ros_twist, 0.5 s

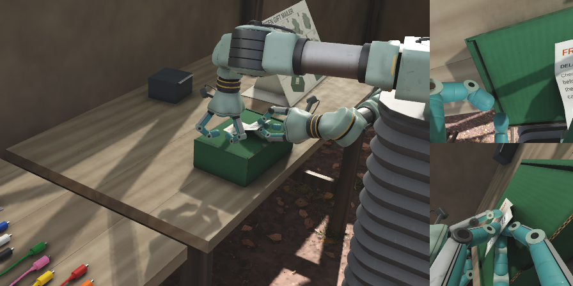R 521 -10 895, 95 -6 -31, -31 1 -95, 0, tips 0 -9 146, 5 3 146, -6 3 146. L 573 105 867, -2 9 -100, 24 -97 -10, 84, tips 0 112 126, 16 -9 108, -16 -10 108. Base. Camera -81 1155 1539, 48 -74 -48, -83 -56 5

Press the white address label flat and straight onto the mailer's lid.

right_twist: {linear: {x: 0.000, y: 0.000, z: 0.000}, angular: {x: 0.00, y: 0.00, z: 0.00}}
right_gripper: {position: 0.011}
right_thumb: {thumb_x: 0.000, thumb_y: -0.044, thumb_z: 0.012}
right_index: {index_x: 0.000, index_y: 0.000, index_z: 0.000}
right_middle: {middle_x: 0.000, middle_y: 0.000, middle_z: 0.000}
left_twist: {linear: {x: 0.000, y: 0.000, z: 0.000}, angular: {x: 0.00, y: 0.00, z: 0.00}}
left_gripper: {position: 0.083}
left_thumb: {thumb_x: 0.000, thumb_y: -0.002, thumb_z: 0.002}
left_index: {index_x: 0.000, index_y: 0.000, index_z: 0.000}
left_middle: {middle_x: 0.000, middle_y: 0.000, middle_z: 0.000}
cmd_vel: {linear: {x: 0.000, y: 0.000}, angular: {z: 0.000}}
